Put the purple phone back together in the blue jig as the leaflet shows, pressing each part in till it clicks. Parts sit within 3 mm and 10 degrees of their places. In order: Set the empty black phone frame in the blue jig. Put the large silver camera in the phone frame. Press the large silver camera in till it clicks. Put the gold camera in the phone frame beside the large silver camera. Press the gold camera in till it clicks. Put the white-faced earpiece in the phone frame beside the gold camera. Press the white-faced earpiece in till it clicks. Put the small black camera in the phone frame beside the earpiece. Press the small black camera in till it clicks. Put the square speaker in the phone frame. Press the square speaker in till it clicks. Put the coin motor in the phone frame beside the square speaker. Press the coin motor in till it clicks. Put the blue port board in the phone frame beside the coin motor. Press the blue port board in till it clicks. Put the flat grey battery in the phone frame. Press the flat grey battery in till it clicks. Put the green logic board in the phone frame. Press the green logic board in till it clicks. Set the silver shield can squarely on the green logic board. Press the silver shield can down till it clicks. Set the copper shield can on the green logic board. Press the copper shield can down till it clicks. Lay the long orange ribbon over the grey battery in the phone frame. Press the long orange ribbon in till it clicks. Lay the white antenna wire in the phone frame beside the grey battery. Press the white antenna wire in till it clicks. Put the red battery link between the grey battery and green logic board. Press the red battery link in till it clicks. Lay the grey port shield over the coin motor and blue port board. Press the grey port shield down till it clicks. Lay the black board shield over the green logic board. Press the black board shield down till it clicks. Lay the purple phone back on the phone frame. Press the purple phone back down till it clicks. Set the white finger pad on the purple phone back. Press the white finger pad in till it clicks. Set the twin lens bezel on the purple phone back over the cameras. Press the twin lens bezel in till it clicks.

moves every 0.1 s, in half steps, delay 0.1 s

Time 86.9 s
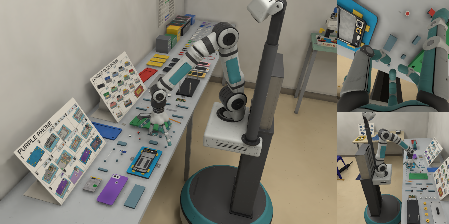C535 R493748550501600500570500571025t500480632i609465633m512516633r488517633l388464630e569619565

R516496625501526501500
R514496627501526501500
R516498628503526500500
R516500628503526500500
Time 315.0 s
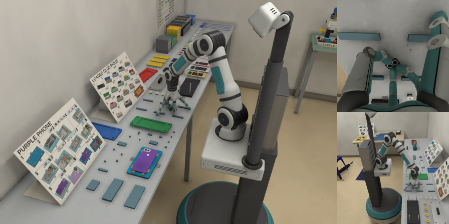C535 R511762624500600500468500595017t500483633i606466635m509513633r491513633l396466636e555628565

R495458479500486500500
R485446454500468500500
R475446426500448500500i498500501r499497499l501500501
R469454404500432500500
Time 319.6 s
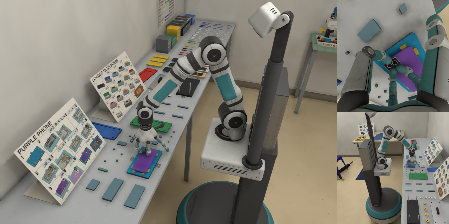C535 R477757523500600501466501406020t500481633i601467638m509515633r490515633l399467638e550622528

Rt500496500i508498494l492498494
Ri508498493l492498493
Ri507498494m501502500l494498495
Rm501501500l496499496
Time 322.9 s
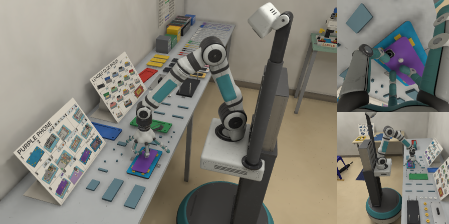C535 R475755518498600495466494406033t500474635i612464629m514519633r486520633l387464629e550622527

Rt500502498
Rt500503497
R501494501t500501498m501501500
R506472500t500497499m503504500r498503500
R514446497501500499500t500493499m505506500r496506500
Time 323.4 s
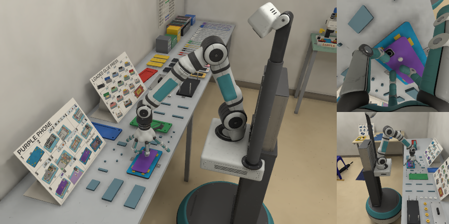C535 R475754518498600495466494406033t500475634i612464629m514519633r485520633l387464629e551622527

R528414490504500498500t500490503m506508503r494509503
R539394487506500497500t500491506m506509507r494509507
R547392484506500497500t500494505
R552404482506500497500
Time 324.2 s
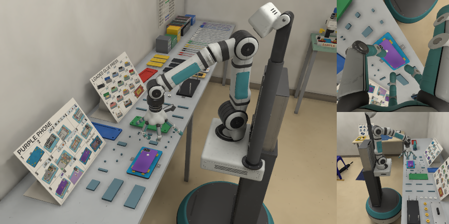C535 R491723513499600500466500406059t500463639i612464629m522531640r478531640l387464629e582616530

R501500501t500499501
hold
Rt500499501
hold
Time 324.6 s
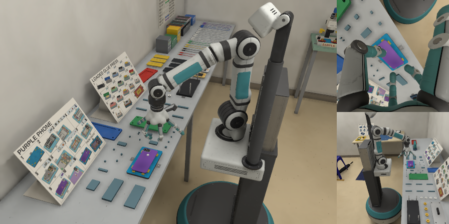C535 R492722512500600500466500406059t500463639i612464629m522531640r478531640l387464629e583616530

hold
hold
hold
hold
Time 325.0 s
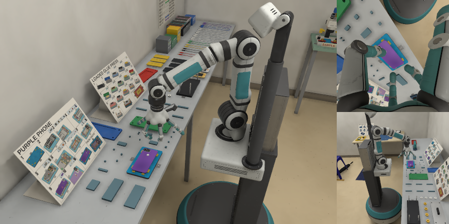C535 R492722512500600500466500406060t500462640i612464629m522531640r478531640l387464629e583616530

hold
hold
hold
hold
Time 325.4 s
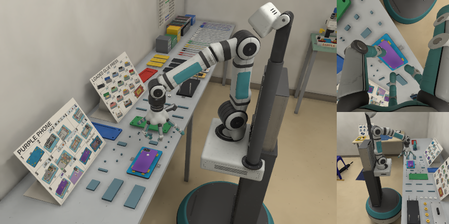C535 R492722512500600500466500406060t500462640i612464629m522531640r478531640l387464629e583616530

done
